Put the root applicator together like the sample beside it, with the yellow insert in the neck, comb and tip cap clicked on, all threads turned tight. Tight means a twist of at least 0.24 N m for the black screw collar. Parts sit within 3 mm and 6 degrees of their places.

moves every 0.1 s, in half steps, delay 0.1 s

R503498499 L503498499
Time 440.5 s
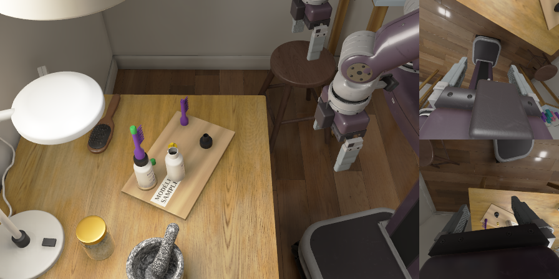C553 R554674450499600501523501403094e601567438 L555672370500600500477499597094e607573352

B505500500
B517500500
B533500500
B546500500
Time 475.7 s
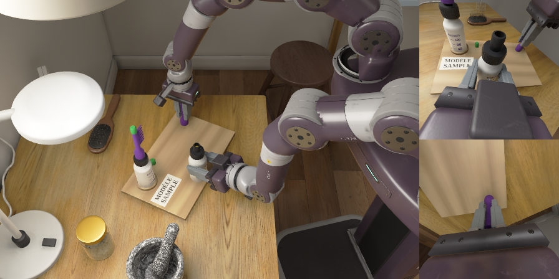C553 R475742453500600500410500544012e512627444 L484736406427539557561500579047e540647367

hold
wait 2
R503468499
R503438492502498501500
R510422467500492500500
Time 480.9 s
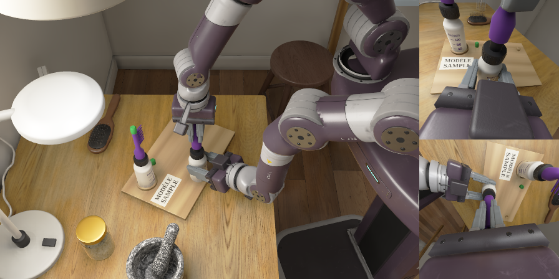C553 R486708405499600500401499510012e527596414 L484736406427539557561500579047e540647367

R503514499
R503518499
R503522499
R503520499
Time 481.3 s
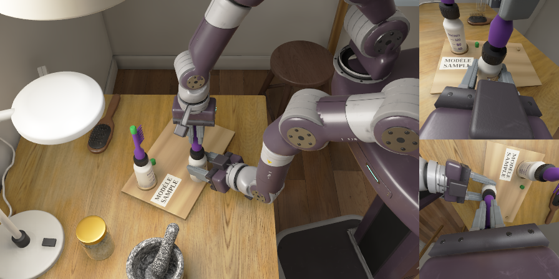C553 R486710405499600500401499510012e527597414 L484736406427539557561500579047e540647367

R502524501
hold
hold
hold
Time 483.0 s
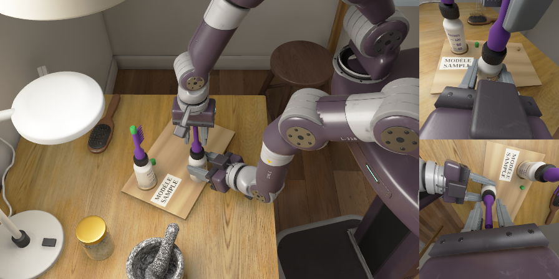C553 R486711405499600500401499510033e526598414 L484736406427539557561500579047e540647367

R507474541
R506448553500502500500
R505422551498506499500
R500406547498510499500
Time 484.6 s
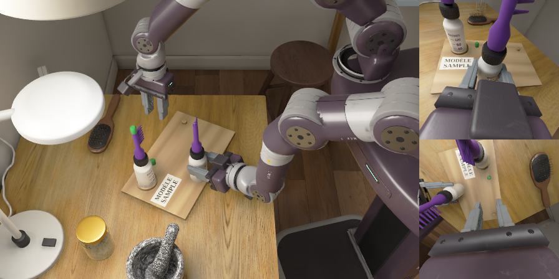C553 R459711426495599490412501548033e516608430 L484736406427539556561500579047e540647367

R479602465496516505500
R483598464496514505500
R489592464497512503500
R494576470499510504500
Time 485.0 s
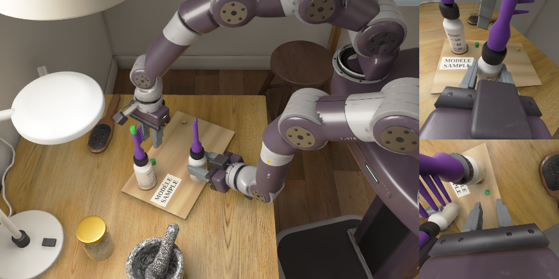C553 R454735418493599488419501558033e508630426 L484736406427539557561500579047e540647367

R499554478
R501530485
R503512492499502502500
hold
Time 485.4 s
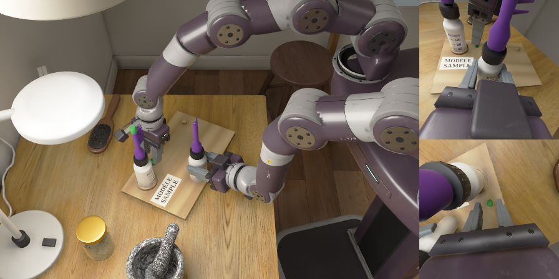C553 R453743416491599488420500560033e507636424 L484736406427539557561500579047e540647367

hold
hold
hold
R502512501499498502500
R501524503
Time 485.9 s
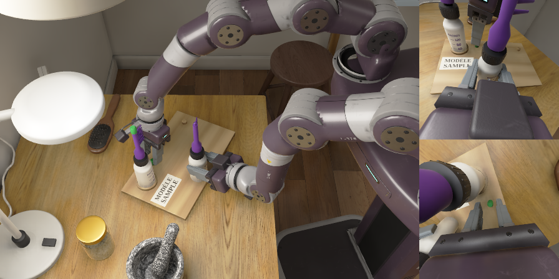C553 R453744416490599488420500560033e507638424 L484736406427539557561500579047e540647367

R501526503
R502518501
hold
R501500498
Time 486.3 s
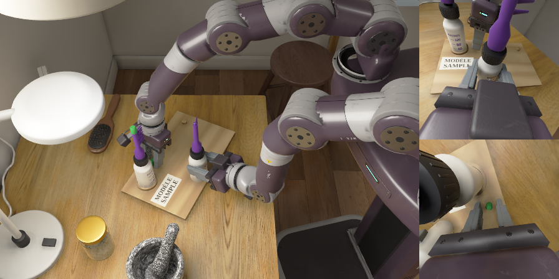C553 R453749416490599487420500560033e506641425 L484736406428539557562500579047e540647367

hold
R503498499500500500468
hold
hold
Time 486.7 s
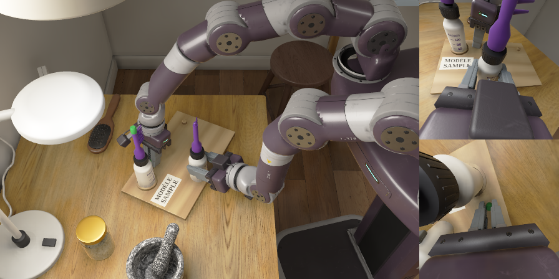C553 R453749416490599487420500560014e506642425 L484736406427539557562500579047e540647367

hold
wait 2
R504468506
R508438513
R517414519
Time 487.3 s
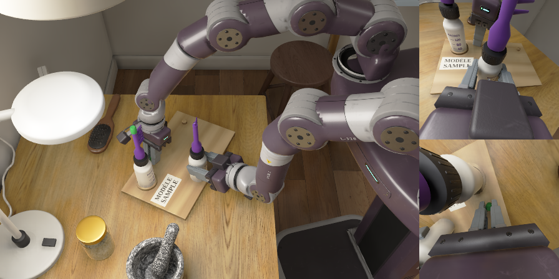C553 R453743417490599487420499560014e507636426 L484736406428539557562500579047e540647367

R526402522
R534394518500498500500
R538392513501494498500
R542394507501478498500
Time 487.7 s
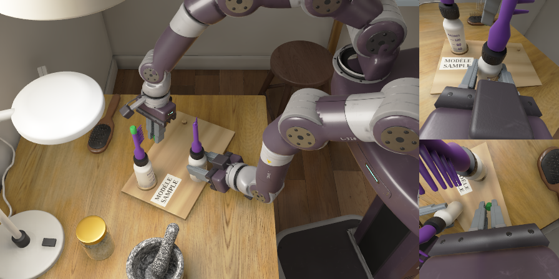C553 R459724421489599487419499559014e511620428 L484736406427539557562500579047e540647367

R544396501501462498500
R548398496501450498500
R551396493501442498500
R556400486499436497500
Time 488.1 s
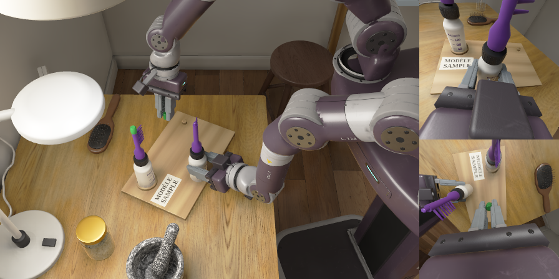C553 R469700421493599485404498529014e524597428 L484736406427539557562500579047e540647367

R559404477499432497500
R563412465499432497500
R564428453501436498500
R550478443501446498500
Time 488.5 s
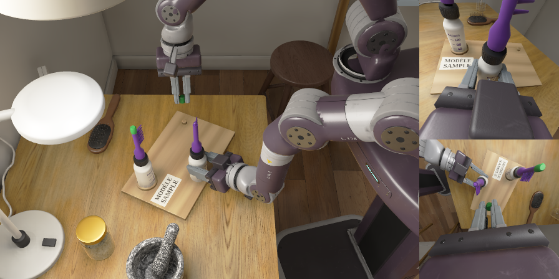C553 R482682414501599484402498481014e536584425 L484736406427539557561500579047e540647367

R532524441499458497500
R515542457498472499500
R505536474498484499500
R503518491
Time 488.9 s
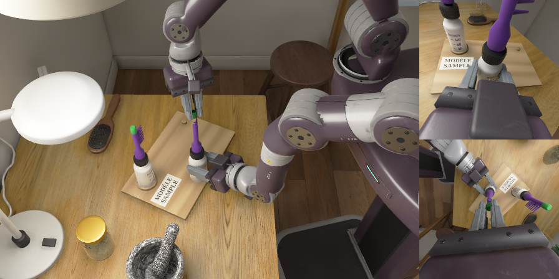C553 R486688406506599485408499460014e535586421 L484736406428539557562500579047e540647367

R503504497499498502500
hold
hold
hold
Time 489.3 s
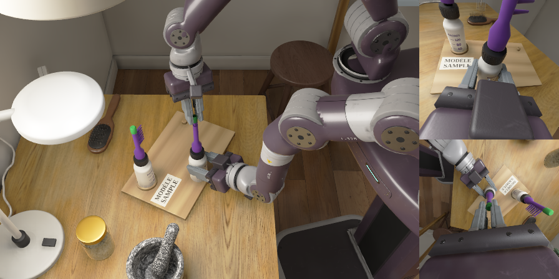C553 R486690405506599484409499458014e534588421 L484736406428539557562500579047e540647367

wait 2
R503502499
R504506501
R504512501
R504514499
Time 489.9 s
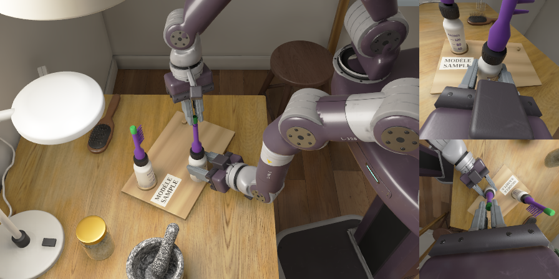C553 R486691405506599484409499458014e533588421 L484736406427539557562500579047e540647367

hold
R503502497
hold
hold
R503504499
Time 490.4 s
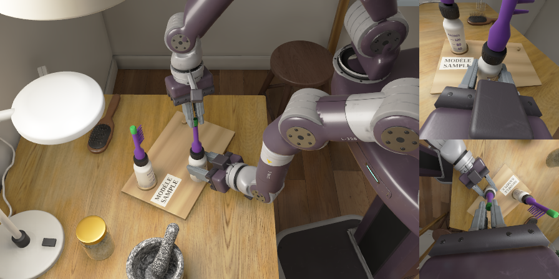C553 R486693405506599484409499458014e533589420 L484736406427539557562500579047e540647367

R503508499
R503510499
R503512499
R503514499
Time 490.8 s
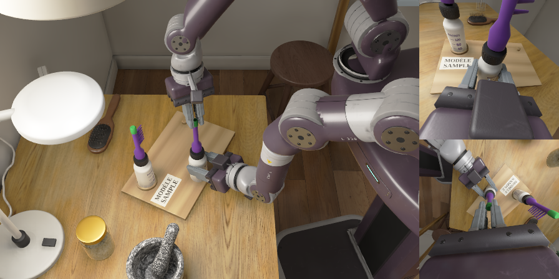C553 R486694405506599484409499458014e532589420 L484736406427539557561500579047e540647367

R502516501
R502516501
R503516499
hold
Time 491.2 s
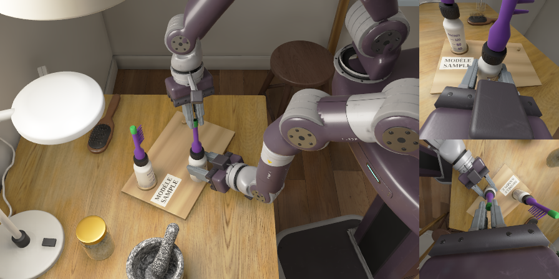C553 R486694405505599484409498459014e532590421 L484736406427539557561500579047e540647367

hold
R503508499
R502500501
R500496500
R501492498
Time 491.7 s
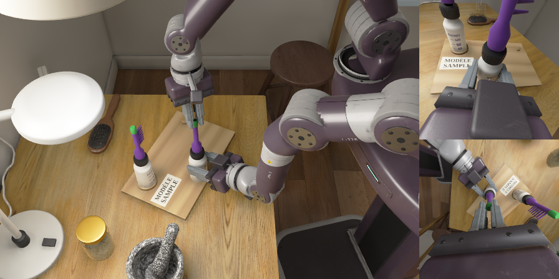C553 R486694405506599484409499458014e532590420 L484736406428539557562500579047e540647367

hold
hold
R503494499
hold
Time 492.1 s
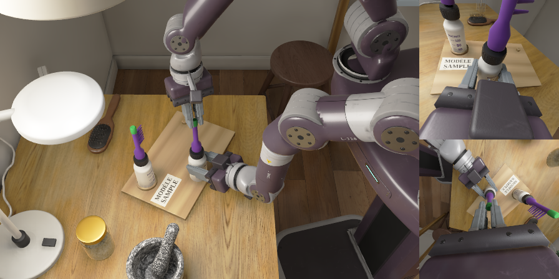C553 R486693405506599485409499458014e532589420 L484736406427539557561500579047e540647367

R503496499500500500516
hold
hold
R503498499
R503494499 L503498499500500500525
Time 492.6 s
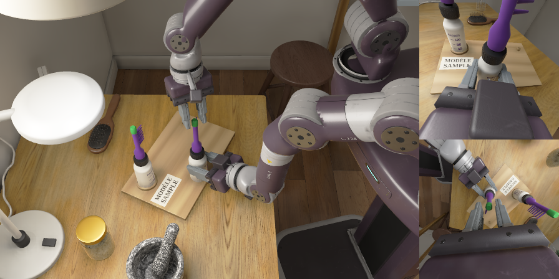C553 R486693405506599484409499458030e532589420 L484736406427539557561500579047e540647367

R506470502
R511448510500500500514
R532454535
R554474562500500500521 L505496498
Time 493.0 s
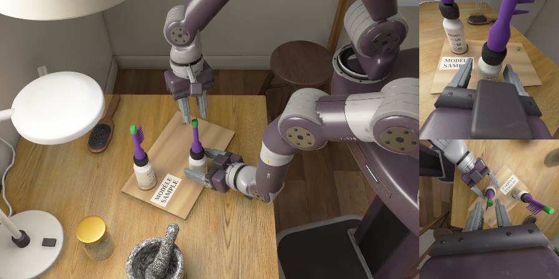C553 R487687406506599484409499459035e535586421 L484736406428539557562500579072e540647367

R563492573 L517490489
R563502573501500498504 L530482477
R551506559 L544476465
R538506541 L551472459
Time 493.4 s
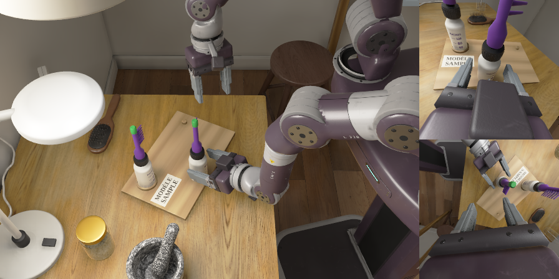C553 R500685422506599484409498459060e546580429 L489734403428540556562500579072e541643365

R522504523 L554470456
L553470457
R503500499502500501500 L547476464
L536482470
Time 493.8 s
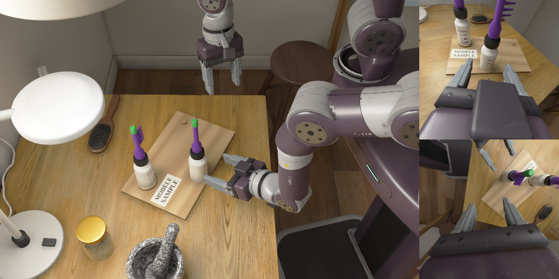C553 R503686427506599484409499459060e547579431 L499729395428540556561500579072e542637362

L521488484
hold
L503498499
hold
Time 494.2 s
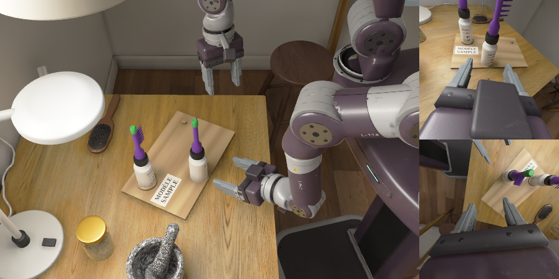C553 R503686427506599485409499459060e547579431 L503726391428540556561500579072e542635360

hold
hold
hold
hold
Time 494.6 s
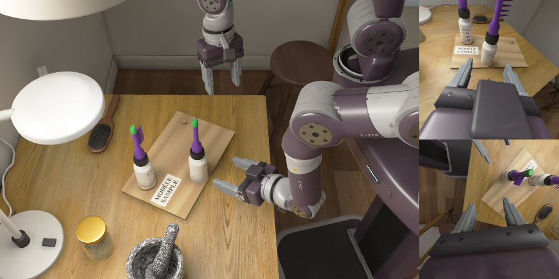C553 R503686427506599485409499459060e547579431 L504726391428539556562500579072e542635360

hold
hold
hold
hold
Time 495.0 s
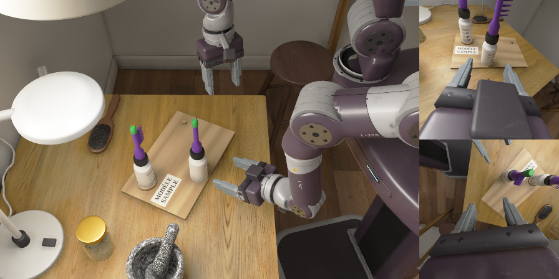C553 R503686427506599485409499459060e547579431 L504726391428539556562500579072e542635360

done
